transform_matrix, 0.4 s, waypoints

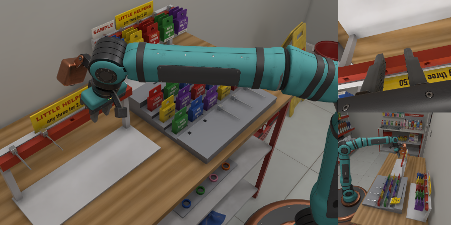R 749 166 220, 32 -11 -94, 34 94 0, 30. Camera 313 716 854, 28 -68 -68, -91 -40 2
matrix: -0.886 0.335 0.321 0.749 0.315 0.942 -0.115 0.166 -0.341 0.000 -0.940 0.220; gripper: 0.030

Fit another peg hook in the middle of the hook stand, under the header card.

matrix: -0.884 0.340 0.321 0.654 0.318 0.941 -0.120 0.035 -0.343 -0.004 -0.939 0.172
